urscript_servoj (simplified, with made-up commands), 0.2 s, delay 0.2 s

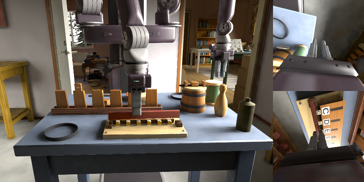R joints -22 60 20 75 0 24 -63, 474 -16 71, 1 0 -100, -100 8 0, 8. L joints 71 24 51 105 -20 0 -54, 149 441 110, 0 1 -100, 6 100 1, 16. Torso joints 794. Base. Camera 1037 -78 299, -96 10 -28, 11 99 -1
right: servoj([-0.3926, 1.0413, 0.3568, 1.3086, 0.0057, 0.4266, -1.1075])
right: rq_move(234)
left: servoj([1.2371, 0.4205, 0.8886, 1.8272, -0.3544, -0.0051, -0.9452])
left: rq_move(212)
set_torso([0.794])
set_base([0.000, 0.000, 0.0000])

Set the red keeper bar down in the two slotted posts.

right: servoj([-0.3938, 1.0484, 0.3543, 1.3001, -0.0072, 0.4290, -1.0910])
right: rq_move(255)
left: servoj([1.2359, 0.4188, 0.8913, 1.8251, -0.3537, -0.0033, -0.9446])
set_base([0.000, 0.000, 0.0001])
